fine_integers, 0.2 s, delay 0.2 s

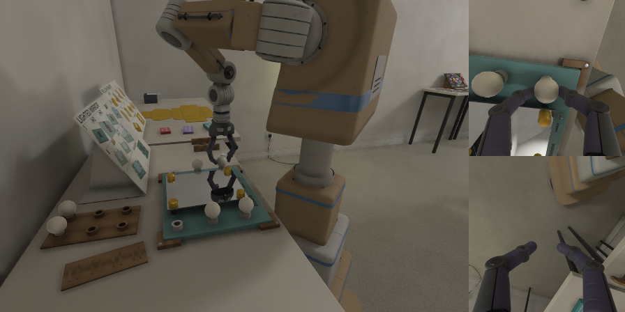R 240 -380 171, 0 0 -100, 33 95 0, 31, tips 0 -24 146, 0 24 147. L 308 87 63, 0 0 -100, -50 -87 0, 31, tips 0 23 144, 0 -24 146. Base. Camera -188 734 425, 52 -76 -39, -82 -57 1
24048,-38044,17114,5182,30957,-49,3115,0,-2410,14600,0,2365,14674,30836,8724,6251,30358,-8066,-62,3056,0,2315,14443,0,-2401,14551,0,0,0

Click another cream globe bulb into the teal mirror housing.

24155,-38039,17126,5183,30955,-48,3123,0,-2362,14612,0,2406,14652,30959,8774,6884,30381,-8072,-84,1357,0,47,13651,0,1076,12987,1,-5,-5
